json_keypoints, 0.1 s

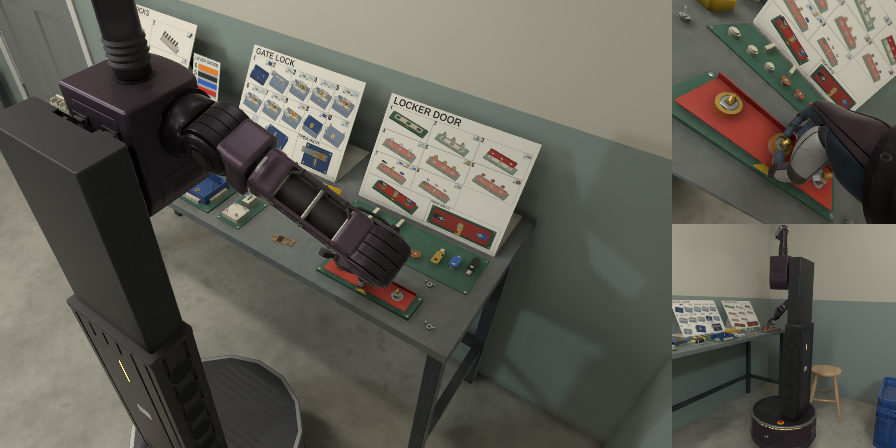R 330 -306 823, 0 0 -100, 100 -1 0, 14, tips 14 21 91, 14 57 92, 5 38 52, -8 35 47, -18 35 43. Base. Camera -409 -734 1803, 59 42 -68, 58 -81 0
{"arm": {"points": [329.7, -305.6, 943.2, 313.2, -305.4, 823.1, 347.3, -305.7, 823.2], "thumb": [13.8, 20.8, 90.6], "index": [14.2, 56.7, 91.9], "middle": [5.5, 38.3, 52.4], "ring": [-8.0, 35.0, 46.9], "little": [-18.2, 34.8, 42.9]}, "base": [0.0, 0.0, 0.000]}

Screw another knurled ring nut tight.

{"arm": {"points": [330.4, -306.1, 944.3, 321.0, -306.5, 824.3, 340.9, -305.2, 824.4], "thumb": [14.3, 21.8, 90.1], "index": [14.7, 55.2, 91.4], "middle": [5.5, 37.9, 52.8], "ring": [-9.0, 35.8, 47.1], "little": [-18.0, 34.8, 42.8]}}
